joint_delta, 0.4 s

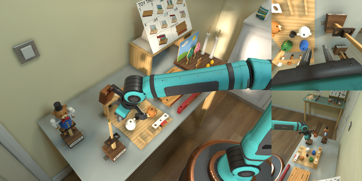R joints -46 -2 108 -8 57 28, 521 437 153, 29 12 -95, -36 93 1, 39. Camera 69 709 875, 54 -42 -73, -62 -79 0

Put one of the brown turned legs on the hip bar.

R614553426605490161500
